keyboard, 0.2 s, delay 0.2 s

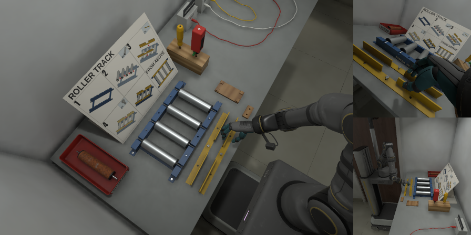R 202 748 195, -24 92 -29, -90 -10 43, 25, tips 12 21 105, 20 58 105, 6 58 105. Base. Camera 813, 0 94 35, 100 0 0

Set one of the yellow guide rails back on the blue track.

> a5 f17 s6 x10 thumb 1 5 -1 index -1 -3 -1 middle 0 -2 -1
